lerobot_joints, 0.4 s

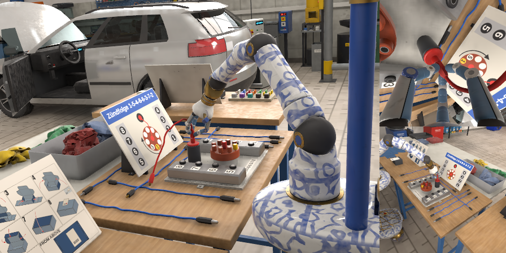R joints 44 43 5 80 29 37 -61, 602 -360 969, 52 0 -86, 86 0 52, 13, tips 0 -16 145, 12 7 146, -12 6 146. Torso joints 543. Base. Camera -95 1100 1496, 42 -86 -30, -91 -41 -9
{"j1.pos": 44.2, "j2.pos": 42.5, "j3.pos": 4.8, "j4.pos": 80.1, "j5.pos": 28.6, "j6.pos": 36.6, "j7.pos": -61.1, "grip.pos": 9, "thumb_x.pos": 0.0, "thumb_y.pos": -15.8, "thumb_z.pos": 145.4, "index_x.pos": 12.2, "index_y.pos": 7.1, "index_z.pos": 145.9, "middle_x.pos": -11.9, "middle_y.pos": 6.3, "middle_z.pos": 145.6, "t1.pos": 543.1, "forward.pos": 0.0, "left.pos": 0.0, "turn_left.pos": 0.0}

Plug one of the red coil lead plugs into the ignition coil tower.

{"j1.pos": 43.6, "j2.pos": 44.2, "j3.pos": 4.0, "j4.pos": 77.7, "j5.pos": 28.0, "j6.pos": 38.7, "j7.pos": -59.8, "grip.pos": 10, "thumb_x.pos": 0.0, "thumb_y.pos": 5.7, "thumb_z.pos": 133.2, "index_x.pos": -16.0, "index_y.pos": -8.8, "index_z.pos": 124.8, "middle_x.pos": 15.4, "middle_y.pos": -8.4, "middle_z.pos": 125.5, "t1.pos": 543.1, "forward.pos": 0.1, "left.pos": -0.1, "turn_left.pos": 0.0}
